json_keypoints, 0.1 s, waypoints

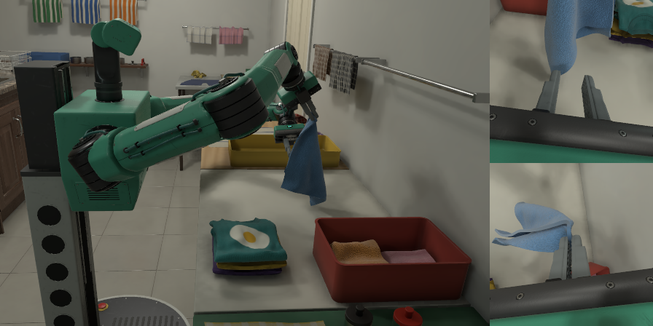R 641 -45 338, 56 26 -79, 82 -2 58, 3. L 640 131 161, 4 -88 -46, -100 0 -9, 28. Base. Camera 315 -1192 610, 11 93 -34, 99 -10 3
{"right": {"points": [573.6, -76.4, 432.1, 631.7, -45.2, 331.1, 650.2, -45.7, 344.2]}, "left": {"points": [635.0, 237.5, 217.0, 616.3, 131.3, 159.0, 664.3, 131.4, 163.5]}, "base": [0.0, 0.0, 0.000]}

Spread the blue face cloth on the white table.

{"right": {"points": [568.6, -63.4, 432.6, 631.4, -42.6, 331.8, 650.0, -46.5, 345.3]}, "left": {"points": [632.2, 230.9, 220.1, 613.6, 123.9, 163.8, 661.6, 124.2, 168.0]}, "base": [0.1, -0.3, 0.000]}
